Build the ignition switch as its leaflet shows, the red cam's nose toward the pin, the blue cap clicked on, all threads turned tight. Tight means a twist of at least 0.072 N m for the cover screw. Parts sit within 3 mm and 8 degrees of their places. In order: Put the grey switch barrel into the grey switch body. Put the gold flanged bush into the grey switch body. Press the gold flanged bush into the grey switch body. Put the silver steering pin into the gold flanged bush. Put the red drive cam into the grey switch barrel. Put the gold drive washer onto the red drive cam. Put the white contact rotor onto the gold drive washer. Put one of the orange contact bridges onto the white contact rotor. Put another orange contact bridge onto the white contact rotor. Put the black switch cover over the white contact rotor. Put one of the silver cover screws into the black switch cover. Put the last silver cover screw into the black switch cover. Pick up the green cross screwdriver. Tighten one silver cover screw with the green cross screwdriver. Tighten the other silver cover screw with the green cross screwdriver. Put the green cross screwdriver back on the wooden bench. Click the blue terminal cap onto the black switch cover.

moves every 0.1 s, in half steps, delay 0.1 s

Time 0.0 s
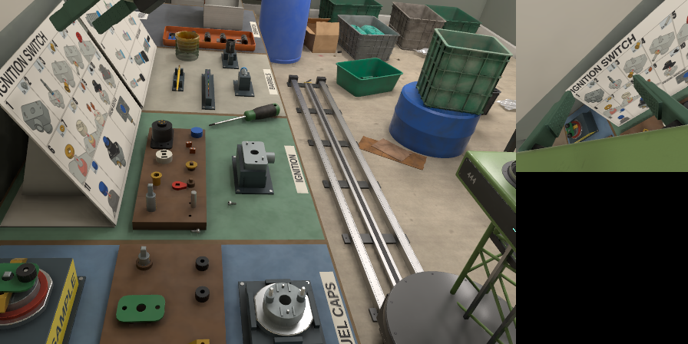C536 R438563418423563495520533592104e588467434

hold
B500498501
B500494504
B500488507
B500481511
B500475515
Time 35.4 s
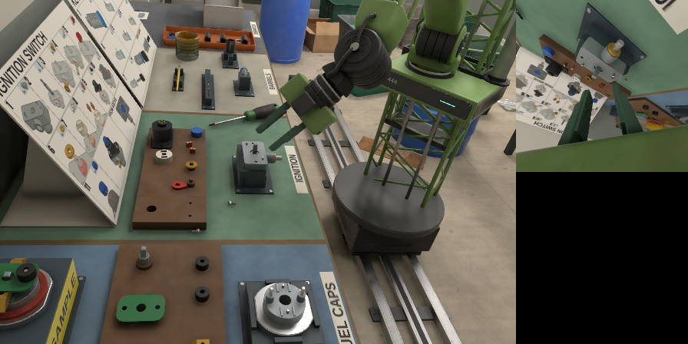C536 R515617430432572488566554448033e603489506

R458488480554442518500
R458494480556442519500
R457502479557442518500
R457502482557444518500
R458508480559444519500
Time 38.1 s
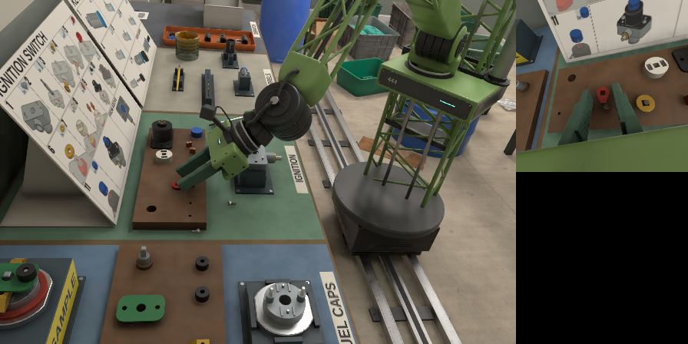C536 R475634414423562485480500598033e579521493

hold
R497500500
hold
hold
R500500500500500500466
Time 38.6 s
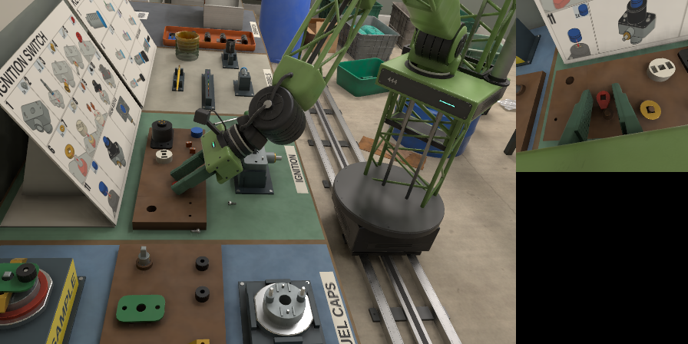C536 R473636413423562485480500598033e578523492

hold
hold
hold
hold
hold
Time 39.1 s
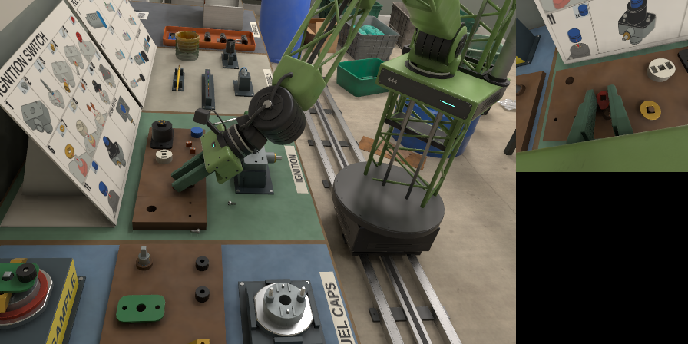C536 R473636413423562485480500598020e578523492

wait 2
R500492500
R500482500
R503468503
R509460505
R527456515
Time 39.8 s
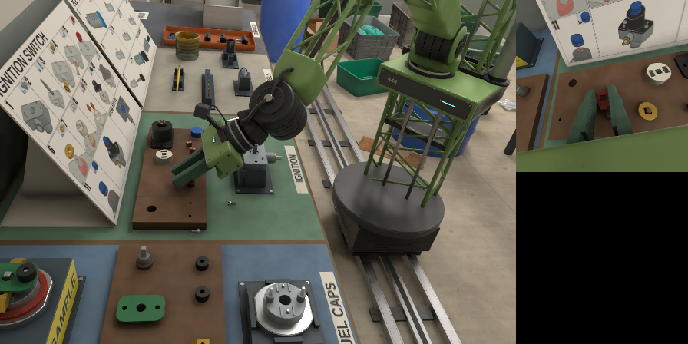C536 R473632413423562484480500598020e579520494

R546456527
R568462541501498501500
R582472549
R591476552501498499500
R594480552501496499500
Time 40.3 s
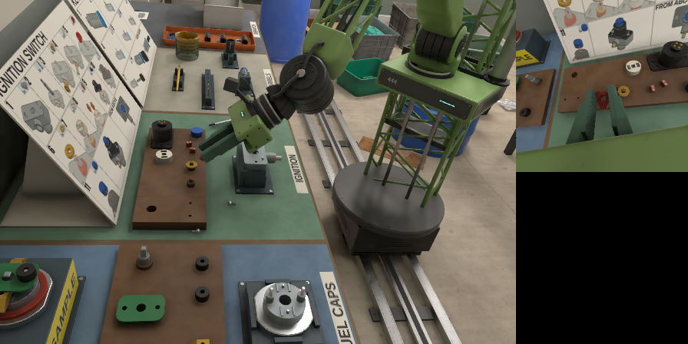C536 R485622420422561484479500598020e588504500

R585486549501496499500
R572492543500496497500
R551502531
R530506517
R513512507500500500500
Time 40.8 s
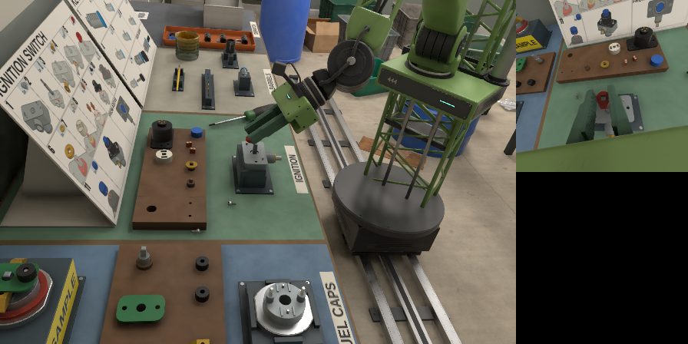C536 R508618434424562481475500597020e599490507

R503508503
hold
hold
hold
R500502500
hold
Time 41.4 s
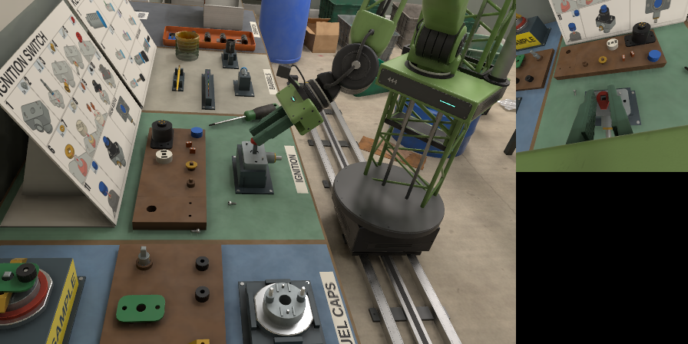C536 R510619435424562481475500597020e600490506

hold
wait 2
R501502499
R501510499
R500518500
R500524500
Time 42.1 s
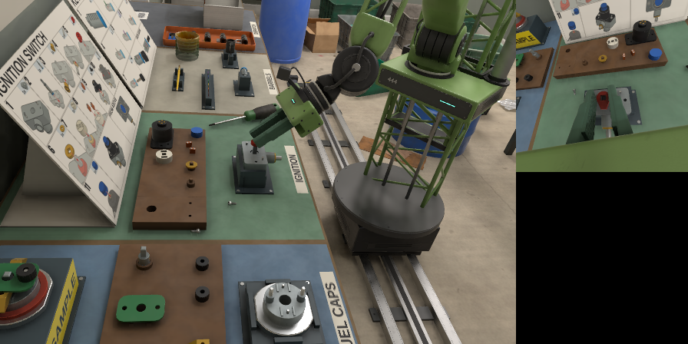C536 R510621434424562481475500597020e599491506

R500526500
R500518500
R500508500
hold
R500502500
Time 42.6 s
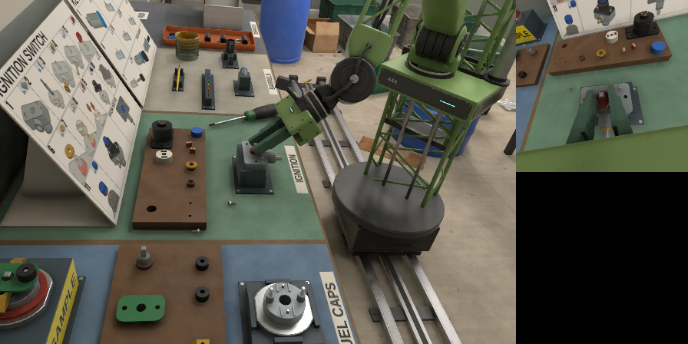C536 R510625434424562481475500597020e598494504

hold
hold
R500500500500498500510
R500500500500498500509
hold
hold
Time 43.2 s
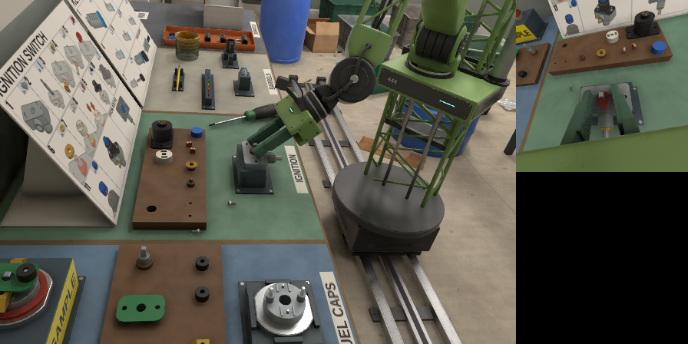C536 R510626434424562480475500597029e598494504

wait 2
R504494501
R509488503
R501482501501502499500
R484484499503502497505
R453492495501502496500
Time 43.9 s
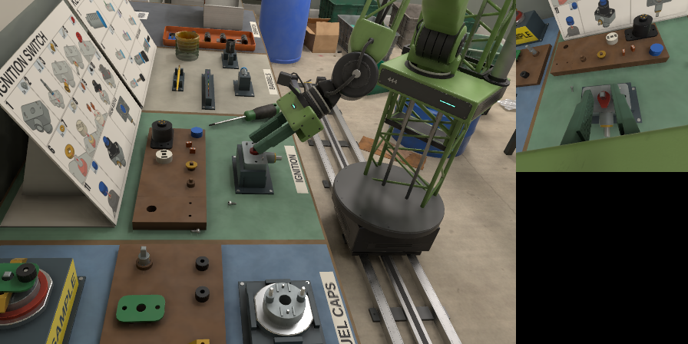C536 R510623435424562481475500597029e599492505

R427502490503502494500
R410512485501500493500
R410518485500500494500
R425524487
R446526488500500497500
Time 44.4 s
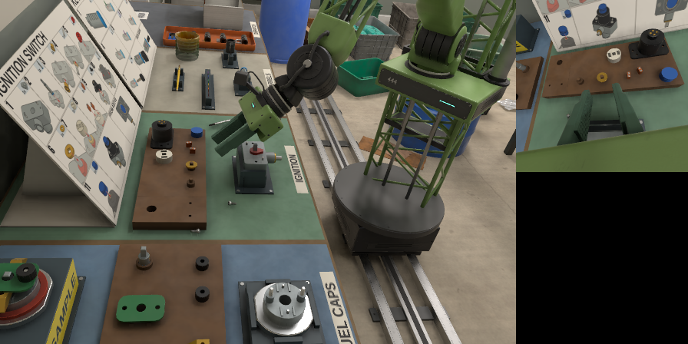C536 R490625432427566483477500597034e588499505

R469520493
R484514496
hold
hold
R499500501
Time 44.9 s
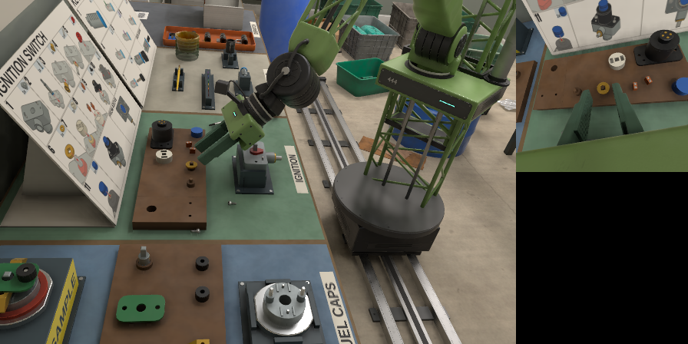C536 R484629430428567483476500597034e582505504

hold
hold
hold
R494506497
R487512496
R480520495
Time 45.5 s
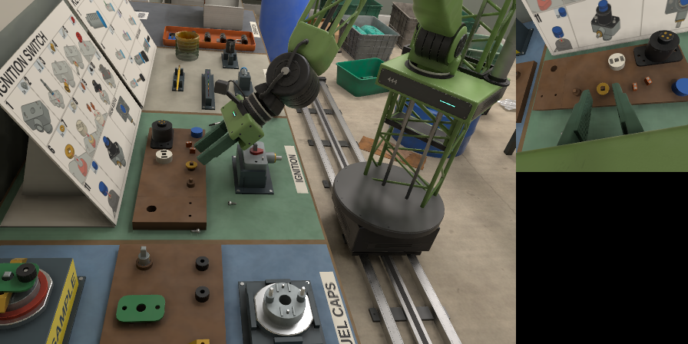C536 R483630430428567482476500597034e582506504

R476522494
R480520495
R489512498
R496502499
hold
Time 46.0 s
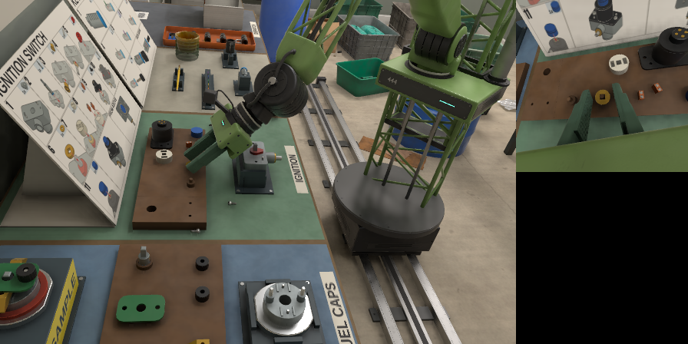C536 R478634429428567483476500597034e578511502

R500500500499500501466
hold
hold
hold
hold
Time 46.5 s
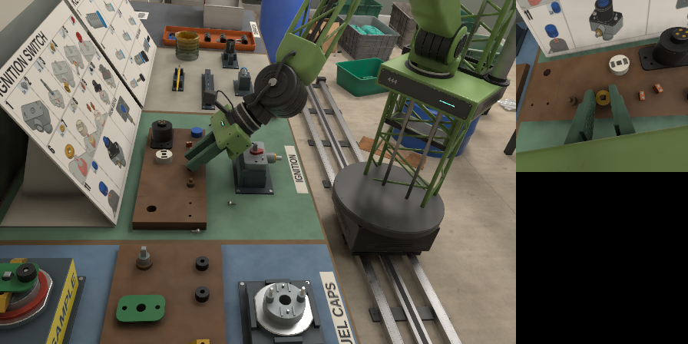C536 R478635429428567482476500597023e578511502

hold
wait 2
R500492500
R501484499
R510470501
R521462503
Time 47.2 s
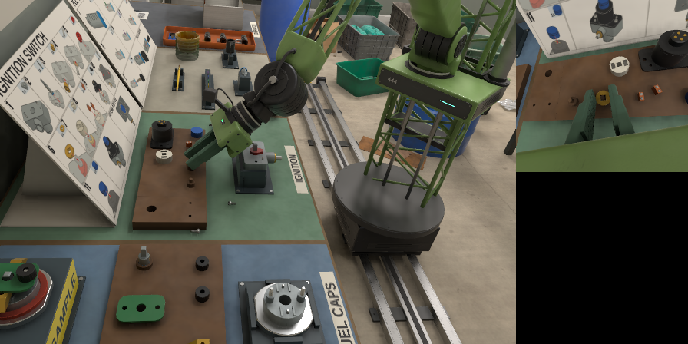C536 R478633429428567482476500597022e578510503

R544456508
R566462512501500499500
R584464515
R594470519
R591480517
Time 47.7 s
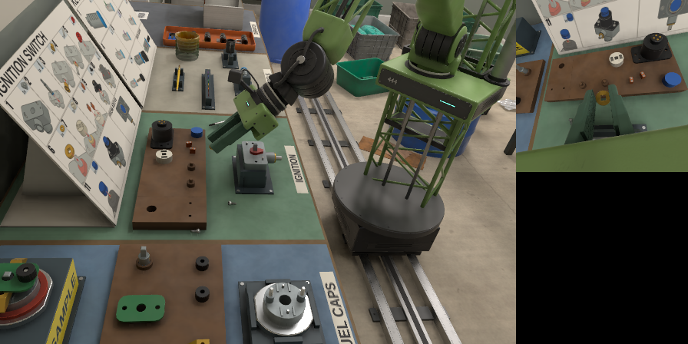C536 R492623431428567482476500597022e589498506

R575488513501498499500
R551500509
R529504507
R513510501
R504508501
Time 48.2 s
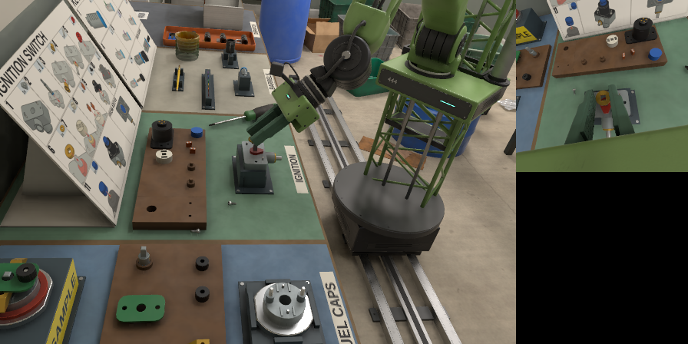C536 R509620434428567481475500597022e599490508

R500504500
hold
hold
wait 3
R500502500
R503508500499500501500
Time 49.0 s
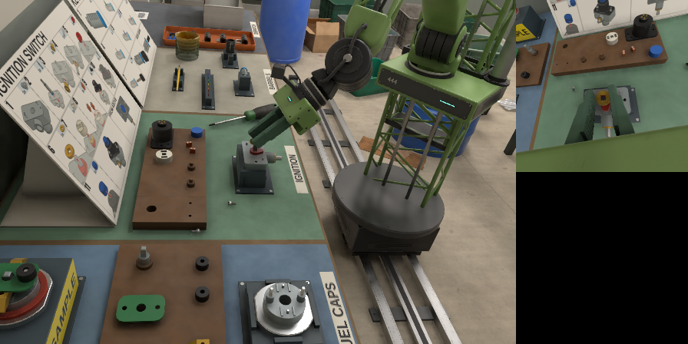C536 R510621434428567482475500597022e599490507

R503512500
R500516500
R500520500
R500518500
R500506500
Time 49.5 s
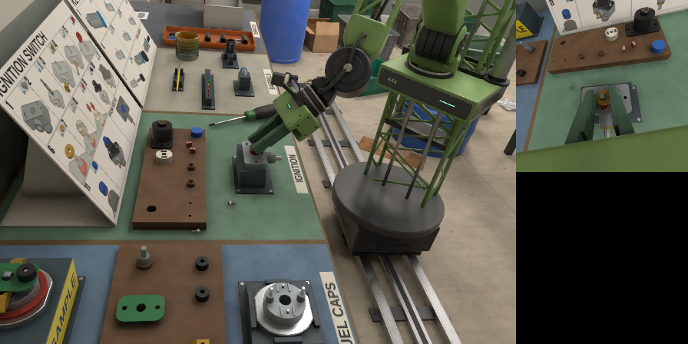C536 R510625434428567481475500597022e598492506

R500502500
hold
hold
R500500500500500500510
R500500500500500500509
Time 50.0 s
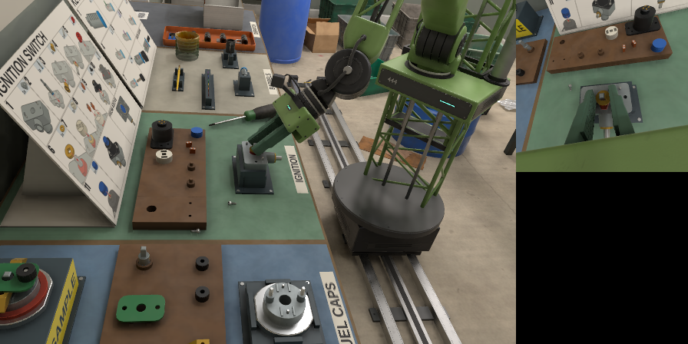C536 R510625434428567481475500597022e598493505

hold
hold
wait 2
R504494501
R509486503
R499482504
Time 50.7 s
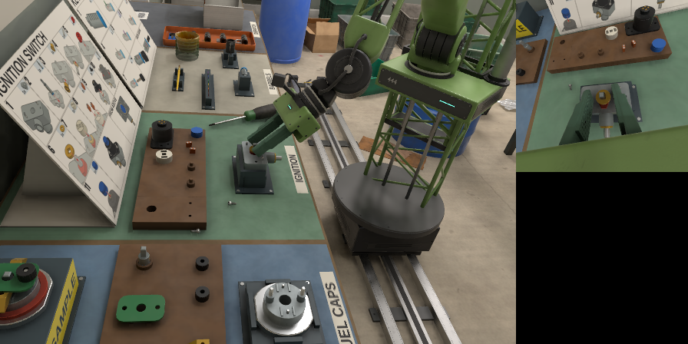C536 R511625435428567481475500597032e598492505

R480484506500502500514
R446494508500502503500
R418502506499500504500
R394514505499500504500
R386516506499500504500
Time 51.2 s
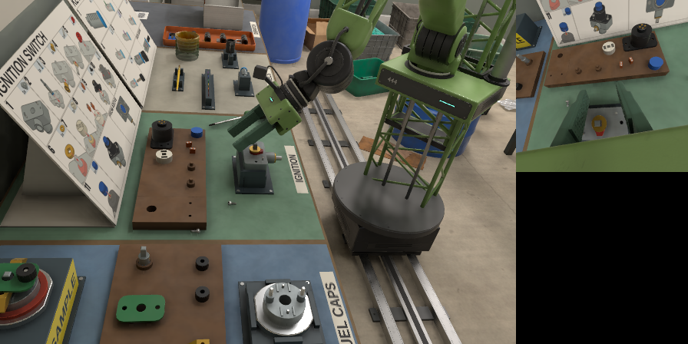C536 R498623436426565482476500597046e593493508

R390522504499500507500
R400524502
R424522500499500504500
R445518501
R472512498
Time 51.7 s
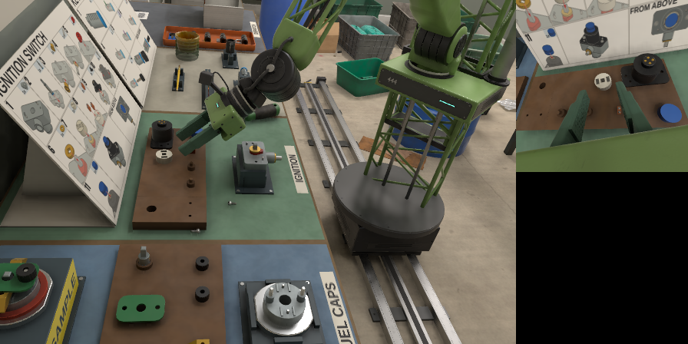C536 R473628437424563482476500597046e577506508

R487510499
R496504499
hold
hold
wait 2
R494504497
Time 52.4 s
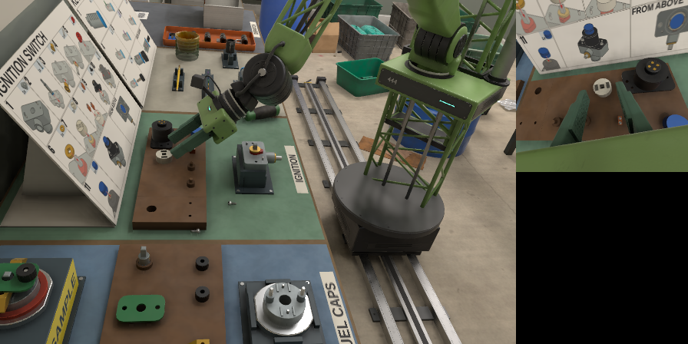C536 R469630437424562481476500597046e574509507

R487510496
R477518495
R474520492
R479518494
R487512496
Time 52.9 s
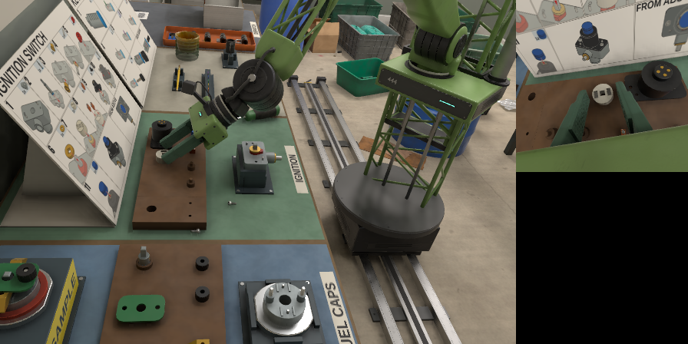C536 R464634435424562481476500597046e571513506

hold
R499502499
R500500500499500501460
R500500500499500501460
R500500500500500500460
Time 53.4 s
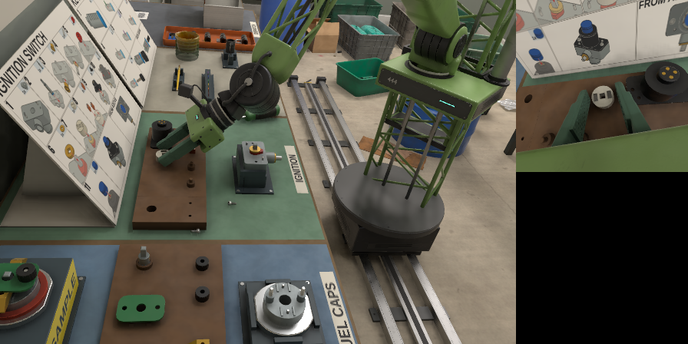C536 R463635435423562481476500597043e570515506

R500500500500500500466
hold
hold
R501492499
R507484498
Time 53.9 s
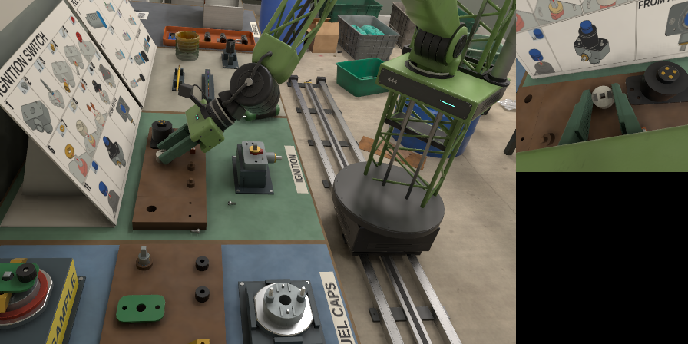C536 R463635435423561481476500597033e570515506

R523474499
R540466501501504499500
R564462502501506499500
R582464500501506499500
R593466499500508500500
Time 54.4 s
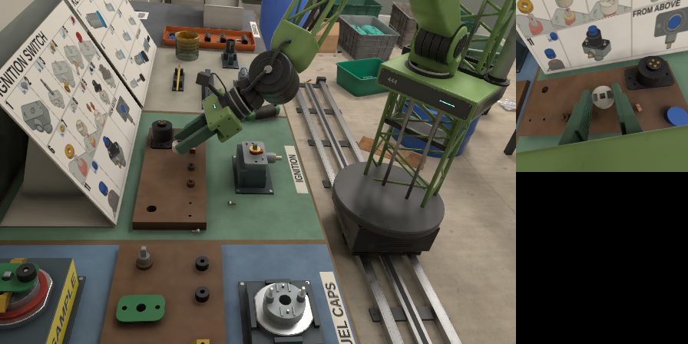C536 R474627435423562483479500598033e576507507

R598468501500508500500
R600472501501508499500
R599474502501508499500
R589482501500508500500
R574488500
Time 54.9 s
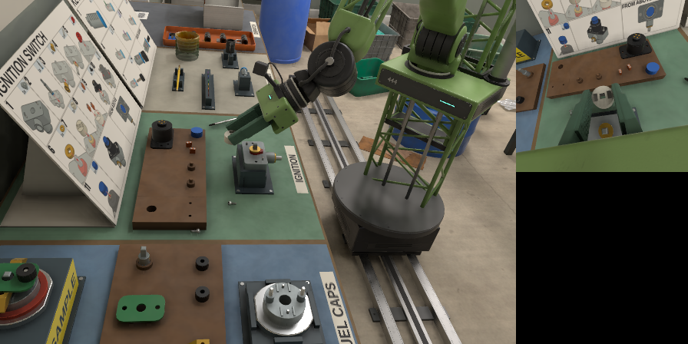C536 R501618435422562488485501599033e594495506

R550498500501504499500
R527504500
R513510498
R504508498
hold
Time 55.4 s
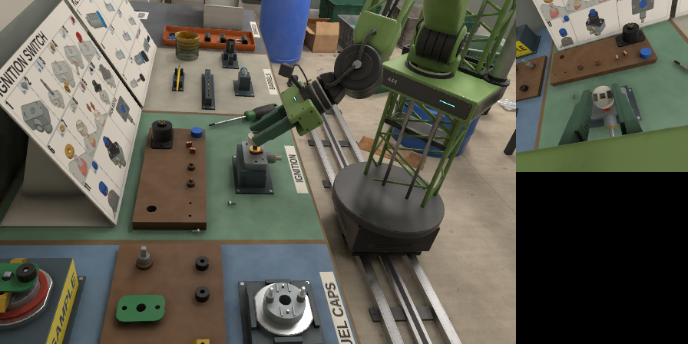C536 R510619435422562490488500599033e601491504

hold
R500500500
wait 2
R500500500500500503500
R500502500
R500506500
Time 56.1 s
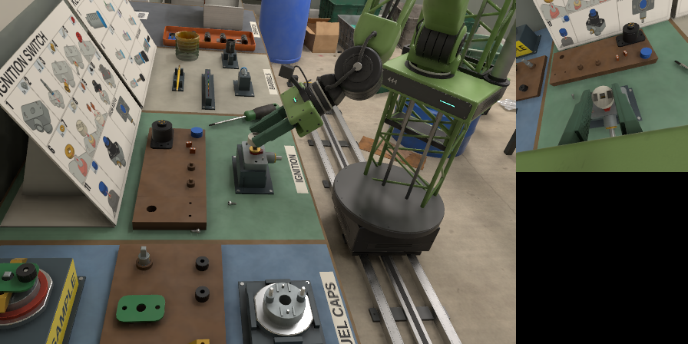C536 R510619435422561490488500599033e601492504

R500510500
R500514500
R500516500
R500512500
R500508500
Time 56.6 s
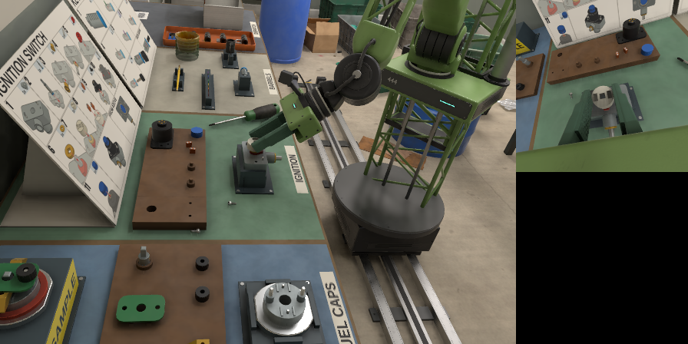C536 R510622435421561490488500599033e600494502

hold
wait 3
R501502501500500500510
R501502501500500500509
hold
hold
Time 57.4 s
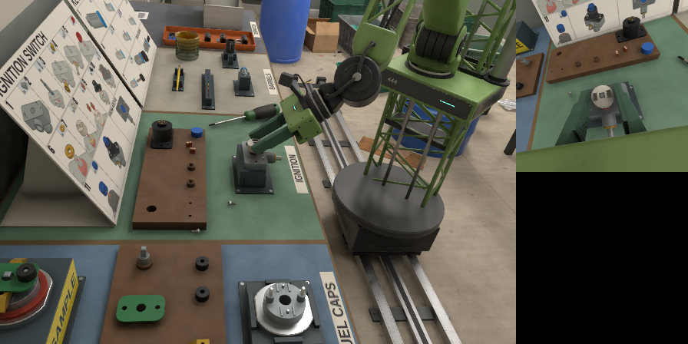C536 R510623435421561490488500599042e600494502

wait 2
R506494500
R513486501
R521476503
R523470505
R512472508
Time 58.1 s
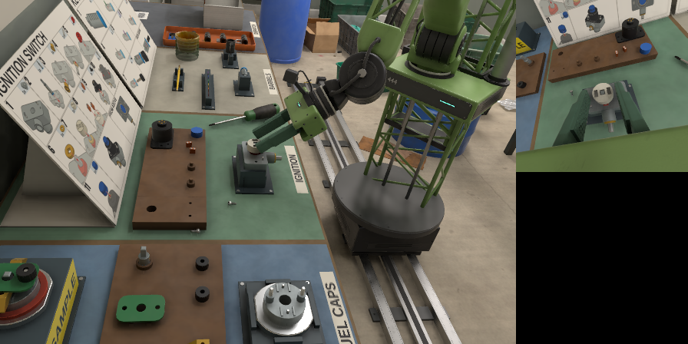C536 R513620435421561490488500599042e602492503

R492484512500500497476
R460502517501498496500
R431514521501496496500
R412530522501496493500
R406536525501496493500
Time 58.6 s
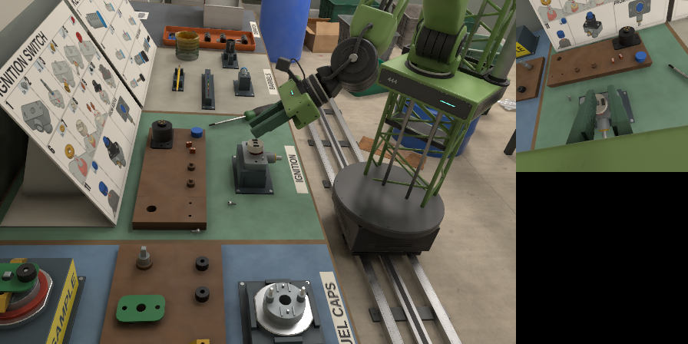C536 R507618439423563489486500599018e599490507

R412536522500496494500
R424534517500496497500
R444530511500496497500
R462524506
R479514502
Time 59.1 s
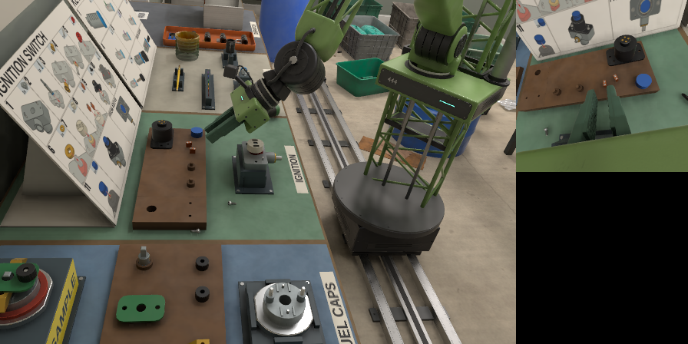C536 R485627444427567487483500599018e583499510

R490510499
R497504500
R500500500
hold
hold
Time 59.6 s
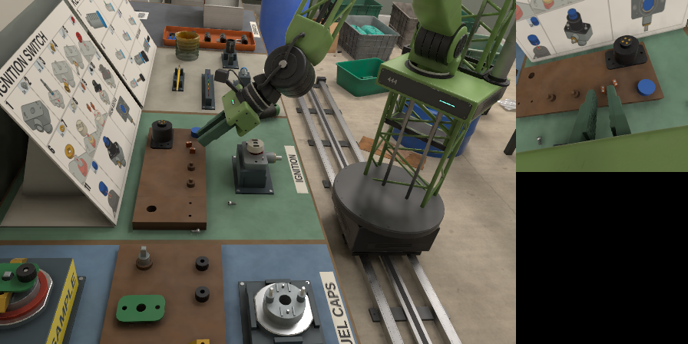C536 R482630444427567487483500598018e580501510

hold
R493506499
R487512496
R480520495
R477522495
R479520497
R486510498
